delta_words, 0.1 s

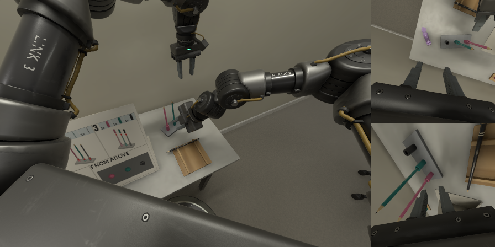R -35 436 341, -55 79 26, 38 51 -77, 26. L 2 293 515, 1 100 -1, -86 0 -52, 46. Base. Head 14 52. Camera 548, 0 78 62, 100 0 0

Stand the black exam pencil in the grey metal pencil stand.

R right 4 down 2 near 8 tipaway 9 ccw 17 tipright 9 L right 0 B500500500
